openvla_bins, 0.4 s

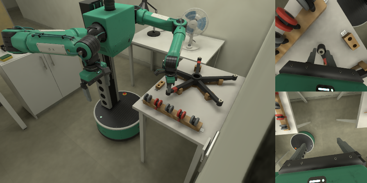R -173 -5 737, 4 75 66, -54 57 -62, 110. L 209 -18 1120, 4 75 66, 2 -66 75, 33. Base. Camera 820, -4 -75 -66

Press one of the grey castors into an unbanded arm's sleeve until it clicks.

128 128 128 128 128 128 255 116 116 112 127 107 107 131 128 128 128
